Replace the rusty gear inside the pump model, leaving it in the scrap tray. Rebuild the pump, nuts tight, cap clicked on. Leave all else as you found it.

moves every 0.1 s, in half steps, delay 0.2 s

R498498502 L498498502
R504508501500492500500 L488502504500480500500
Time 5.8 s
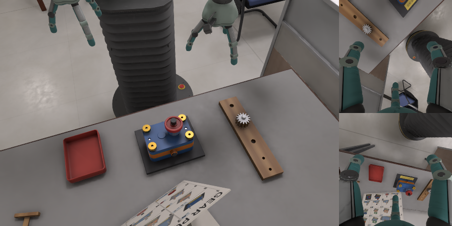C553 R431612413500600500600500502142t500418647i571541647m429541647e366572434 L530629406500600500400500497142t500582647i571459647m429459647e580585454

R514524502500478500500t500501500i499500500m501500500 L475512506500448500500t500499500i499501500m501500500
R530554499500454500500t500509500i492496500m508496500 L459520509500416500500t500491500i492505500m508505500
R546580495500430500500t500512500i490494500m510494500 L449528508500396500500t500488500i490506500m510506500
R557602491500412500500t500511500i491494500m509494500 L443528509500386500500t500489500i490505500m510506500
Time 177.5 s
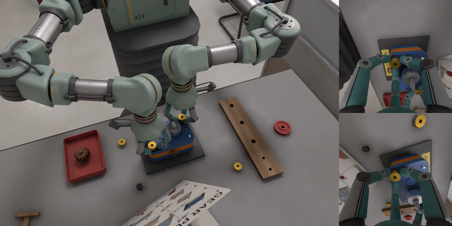C553 R479670346500600499542500591025t500479646i518510646m482510646e410600354 L503670371501600500574499433025t500520645i519489646m482490646e568613396

R500498502500588500500t500508496i490494495m512494494 L500496502500590500500t500493497i489506495m511507494
R500496502500620500500 L500496502500620500500t500493497i489507495m512506494
R500496502500622500500t500506497i492496496m508496496 L502496502500622500500t500494497i491506495m510505495
R500496502500584500500t500502499i497499499m503498499 L502496502500584500500t500498499i497502498m504502498
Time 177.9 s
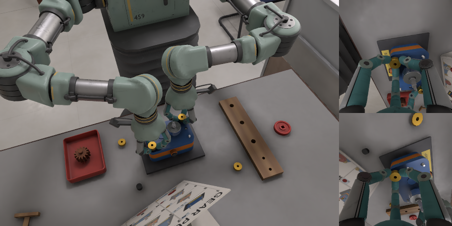C553 R480671346500600500563500577021t500481645i516508645m484509645e411599354 L503671371500600500554500416021t500518645i516490645m484492645e568612396

R501496504500532500500t500499500i500501500m499500500 L502496502500532500500t500501500i501500500m500499500
R501496504500464500500t500499500i501501500m499500500 L502496502500464500500i501500500m499500500
R501498504500412500500t500499500 L502498502498412500500t500501500
R500498502498380500500 L500498502498380500500
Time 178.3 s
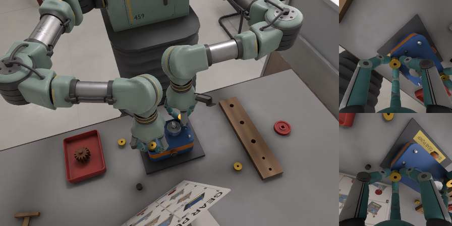C553 R480670346500600500590500543024t500479646i517509645m483509646e410603354 L503670371501600500513500401023t500519645i517489645m482490646e568606395

R500498502498378500500t500502501i499500501m500502500 L501498504500378500500t500501501m501500500
R500496502500416500500t500502500i497499500m504499499 L498498502500416500500t500496499i493504497m508504497
R500496502500468500500t500507497i490495495m511494495 L500498502500468500500t500490496i486508493m515508493
R500498502500536500500t500511494i486492492m516491492 L500498502500538500500t500488494i483510491m518510490
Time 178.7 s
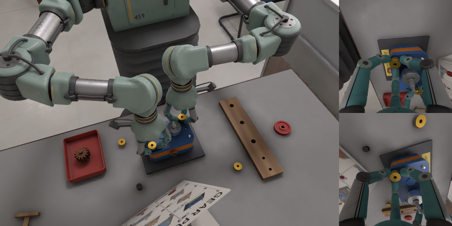C553 R479670346500600499541501591025t500479646i517510646m482510646e411599354 L503670371501600500574500433025t500520645i518490646m482490646e568612396

R500498502500588500500t500508496i490493494m512494494 L502498502500590500500t500493497i489505495m510506494
R500496502500620500500i490494495 L500498502500620500500i489506495m511507494e502470498
R500496502500622500500t500506497i492496496m508495496 L500496502500622500500t500494498i491506496m509506496
R500496502500584500500t500502499i497499499m502498499 L500496502500584500500t500498499i497503499m504502499
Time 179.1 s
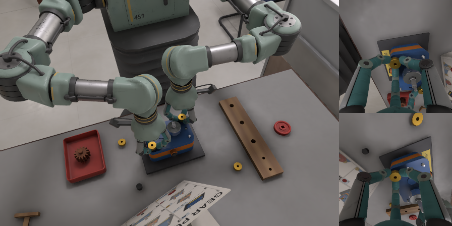C553 R480671346500600500563500577021t500480645i516508645m485510645e411600354 L503671371501600500554500416021t500517645i516490645m484491645e568611395

R500496502500532500500t500499500i500501500m499500500 L502498502500534500500t500501500i501500500m500499500
R501496504500464500500i501501500m499500500 L500498502498464500500i501500500
R501496504500412500500 L500498502498412500500
R501498504500380500500 L500498502500380500500
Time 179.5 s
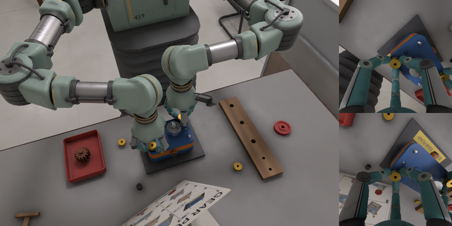C553 R480671346500600500590500543024t500479645i517509646m483510646e410603354 L503670371501600500513500401024t500519645i517489645m482490646e568607395

R500498502498378500500t500502501i499500501m499501501 L502498502500378500500t500501501
R500498502498416500500i502501501 L500498502500416500500t500496499i493504497m507505497
R500496502500468500500t500501500i498499500m502499500 L498498502498468500500t500490496i486508493m514509493
R501498504500536500500t500506497i491495495m510494495 L500498502500536500500t500488494i482510491m517511490
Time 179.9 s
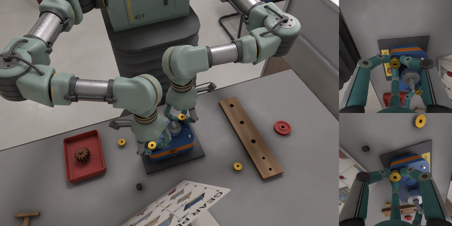C553 R480671346500600499541500591025t500479646i518510646m482510646e411599354 L503670371501600500574500433025t500519646i519490646m483489646e568612396

R501498504500590500500t500511494i485491491m516491491 L500498502500588500500t500493497i489506495m510507495
R500498502500620500500t500511494i485492491m515491491e502520500 L502496502500620500500i489506495m510507495
R500496502500622500500t500508496i489495495m510493495 L500496502500622500500i491506496m509506496
R500496502500584500500t500502500i496499499m503498499 L502496502500586500500t500498499i497502499m503502499
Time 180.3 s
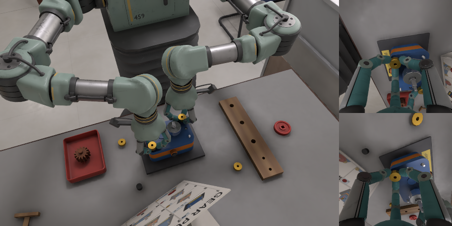C553 R480671346500600499564501577020t500481645i516507645m485509645e411600354 L503671371501600500555500416021t500518645i517490645m485490645e568611396

R500494502500532500500t500498501i501501501m499500501 L500496500500534500500t500501500i501500500m500499500
R500496502500464500500t500498500i502502500m498501500 L500498502500466502500
R500496502500412500500i501501500 L500498502500412500500
R500498502500380500500 L502498502500380500500
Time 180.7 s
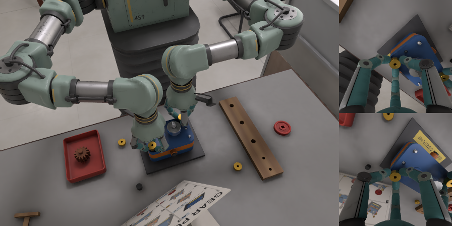C553 R480670346500600500590500543023t500479646i518508646m484510646e410602354 L503670371501600500513500401024t500519645i518489646m483489646e568606395

R501498504500378500500t500502501i498500501m502499501 L500498502498378500500t500503501i498501501m498501500e499544504
R501498504500416500500m498501501 L501498504498416500500t500499500i497501499m503503499
R500496502498468500500t500503501i501502501 L499498504500468500500t500493497i490505495m510507495
R500498502500536500500t500503498i495497497m505497497 L500498502500538500500t500487495i483509491m517510491
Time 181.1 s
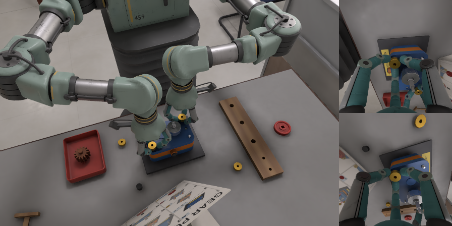C553 R480671346500600500541500591025t500479646i518510646m483510646e411599354 L503670371500600500574500433025t500520646i519490646m483489646e568612396

R500498502500588500500t500507496i490494495m511493495 L500498500500590500500t500490496i486507493m515509492
R500498502500620500500t500504497i492496496m508495496 L500496500500620500500t500493497i489505495m511506495
R500496502500622500500i494498498m505497498 L500496502500620500500t500495498i491504496m509505496
R500496502500584500500t500501500i498500500m501499500 L500496502500584500500t500498500i497502499m503502499
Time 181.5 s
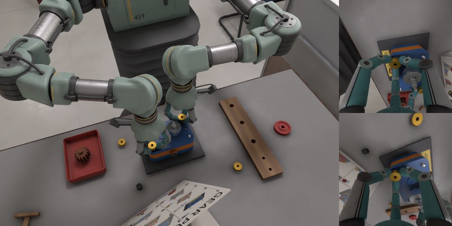C553 R480671346500600500563500577021t500481646i517509646m485510645e411599354 L503671371500600500554500416021t500517645i517491645m484491645e569611396

R498496502500540500500t500499500i501501500m498501500 L500498502t500501500i501500500m500500499
Rt500498501i502501500m498501500 Lt500501500m499499500
hold
R500498502t500499500i501501500m499500500 L500498502500500500500
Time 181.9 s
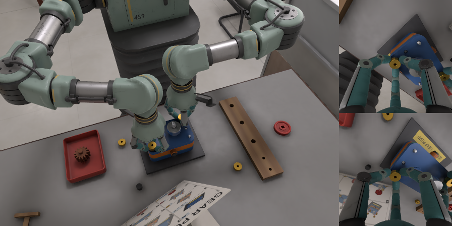C553 R480670346500600500592500540024t500480646i518509646m483511646e410603354 L503670371500600500510500400024t500518645i518490646m482490646e568606395

hold
Lm501501499
R501498504500492500500t500499500 L501498504500492500500i500501499
R501498504500454500500m499500500 L501498504500454500500
R500496502500410500500i501501501m498500501 L500498502500410500500m501501499
R500496502498380500500 L500498502498380500500e501544504
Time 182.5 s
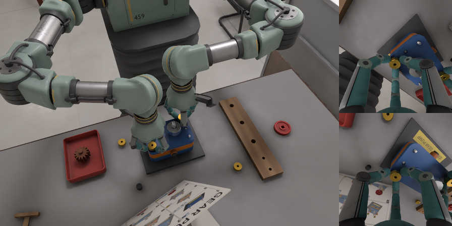C553 R479671346500600500591500541027t500478646i519510646m482511646e410603354 L503671371500600500511500401024t500519645i519490645m482490646e568606395

R500496502498380500500t500503501i497499501m502498501 L500498502498380500500t500501500i500499500m501500500
R501498504500418500500t500504500i496498500m503498500 L500498502500416500500t500496498i494502498m506503498
R501498504500468500500t500500501i498499499m501499499 L500498502500468500500t500490496i487506495m512507495
R500498502500536500500t500504498i493496497m507496497 L500498502500536500500t500489496i486507494m513508494
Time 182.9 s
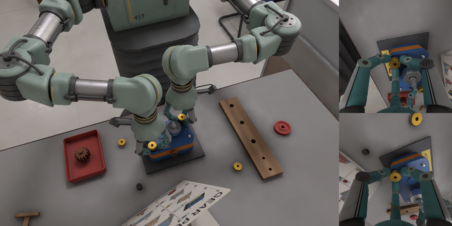C553 R479670346500600499549501587028t500478646i519511647m481511647e411598354 L503671371500600500568500427025t500520646i519490645m483490645e568612396

R500498502500588500500t500510495i487493493m513493493 L500496502500590500500t500493498i489504496m509506496
R500498502500620500500t500516492i481489489m519489489 L500496502500620500500i490504496
R500496502500622500500t500511495i486492493m513491493 L500496502500622500500t500495498i493504497m508504496
R500496502500584500500t500503499i496498498m504497498 L500498502500584500500t500498499i498502499m503501499
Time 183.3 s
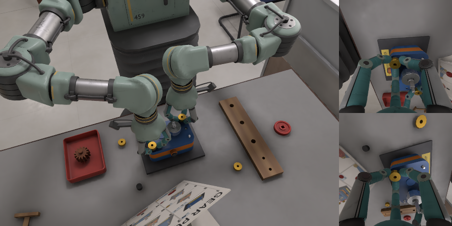C553 R480671346500600500555500583021t500480646i516509646m484510646e411599354 L503671371500600500562500422021t500517645i517491645m484491645e568611396

R498496502500532500500t500498501i502501501m498501501 L500498502500532500500t500501500i501500500m500499500
R498496502500464500500t500497500i503501500m497501500 L500498502500464500500i501500500
R500496502500412500500t500497500 L500498502500410500500
R500498502500380500500i502500500 L500498502500380500500
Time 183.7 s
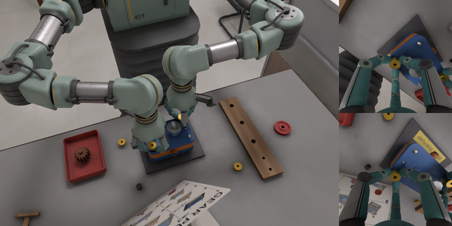C553 R480671346500600500591500541022t500480646i516509646m484510646e410603354 L503671371500600500511500401023t500518645i517490645m483490646e568606395

R500498502498378500500t500504501i498499501m502498501 L500498502498378500500t500500501i502498501m498500501e496544503
R500498502498416500500t500503499i496498499m503498499 L501498504500416500500t500497499i495502498m505504498
R501496504500468500500t500508497i489495495m509494496 L501498504500468500500t500491496i487506494m512508494
R501496504500536500500t500510494i485491491m515492491 L501498504500536500500t500486493i482510491m517510490
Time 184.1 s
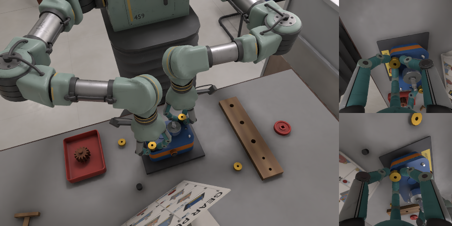C553 R479671346500600500549500587026t500478646i518510646m482511646e411599354 L503671370500600500568500427025t500519646i519490646m482489646e568611396

R500496502500590500500t500508496i489493494m511494494 L498496502500590500500t500492497i490505496m510506495
R500496502500620498500e500524498 L498496502500620500500t500493497
R498496502500622498500t500506498i491496496m508496497 L498496502500622500500t500495497i493504497m508504496
R499496504500584500500t500502499i497499499m503498499 L500496502498584500500t500498499i497502499m503501499
